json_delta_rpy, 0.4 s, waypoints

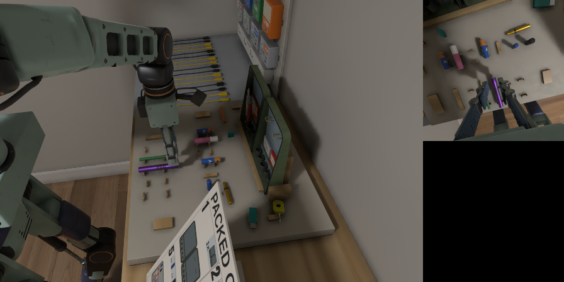R 414 67 85, 2 0 -100, -1 -100 0, 28. Base. Camera 449 -481 618, 8 73 -68, 99 -15 -4

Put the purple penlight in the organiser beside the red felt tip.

{"arm": {"position": {"x": 0.1, "y": -0.7, "z": -26.1}, "rotation": {"roll": -0.5, "pitch": 0.8, "yaw": 0.1}}, "base": {"forward": 0.0, "left": -0.1, "turn_left": 0.0}}
